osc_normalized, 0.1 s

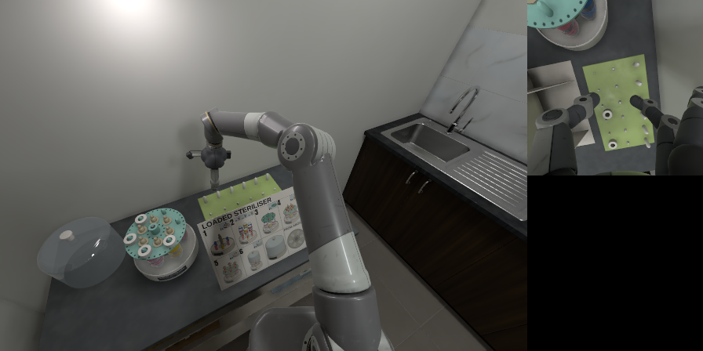R 666 359 249, -3 17 -98, 98 21 0, 52, tips 0 -39 176, 30 125 157, 0 36 178, -30 125 157. Base. Camera 21 156 906, 71 -1 -70, -2 -100 0

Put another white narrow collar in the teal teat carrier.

[0.065, -0.131, -0.004, -0.003, -0.002, 0.066, 0.31, 0.000, 0.000, 0.000, 0.000, 0.000, 0.000, 0.000, 0.000, 0.000, 0.000, 0.000, 0.000, 0.000, 0.000, 0.000]
